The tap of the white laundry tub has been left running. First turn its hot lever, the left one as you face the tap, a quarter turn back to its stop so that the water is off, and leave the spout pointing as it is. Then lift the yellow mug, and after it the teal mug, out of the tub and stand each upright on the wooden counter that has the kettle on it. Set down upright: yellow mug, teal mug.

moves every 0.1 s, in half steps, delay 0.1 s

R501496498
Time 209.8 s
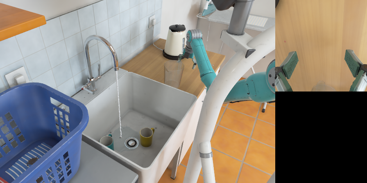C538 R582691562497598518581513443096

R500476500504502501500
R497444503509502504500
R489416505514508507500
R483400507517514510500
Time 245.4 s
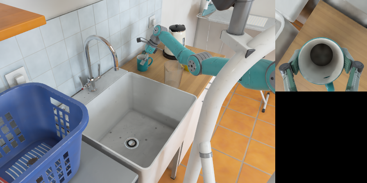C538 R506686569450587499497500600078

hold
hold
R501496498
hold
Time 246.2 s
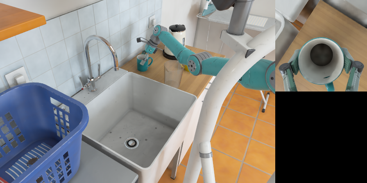C538 R506686569450587499497500600078

hold
hold
R501496498500500500518
hold
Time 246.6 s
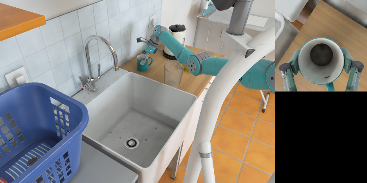C538 R506686569450587499497500600078

hold
hold
hold
hold
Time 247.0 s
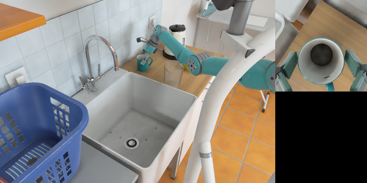C538 R506686569450587499497500600096

hold
R508482498
R516460498
R526432497
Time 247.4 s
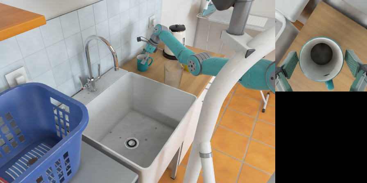C538 R507684569450587499497500600096

R532410497
R535406499
R531416500
R520442499
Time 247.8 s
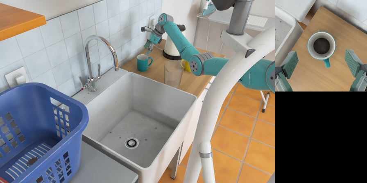C538 R514666569450587499497499600096

R510472497
hold
hold
R500498500
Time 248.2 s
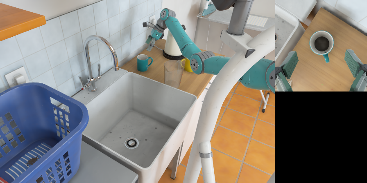C538 R515661569450587499497500600096

hold
R501496498
hold
hold
